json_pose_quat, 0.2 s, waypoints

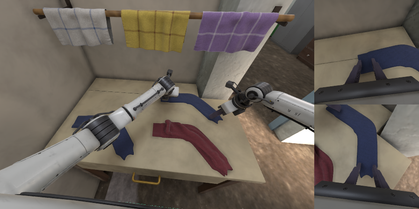R 570 -277 805, 29 18 -94, 52 -85 0, 44. L 689 7 804, 58 -1 -82, -1 -100 0, 39. Base. Head 6 49. Camera 148 8 1337, 66 7 -75, 10 -100 0
{"right": {"position": [0.570, -0.277, 0.805], "rotation": [0.046, -0.948, -0.267, -0.166], "gripper": 0.044}, "left": {"position": [0.689, 0.007, 0.804], "rotation": [0.002, 0.953, -0.005, 0.302], "gripper": 0.039}, "base": [0.000, 0.000, 0.000], "head": [0.099, 0.850]}

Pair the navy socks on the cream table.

{"right": {"position": [0.570, -0.277, 0.802]}, "left": {"position": [0.689, 0.006, 0.801]}}
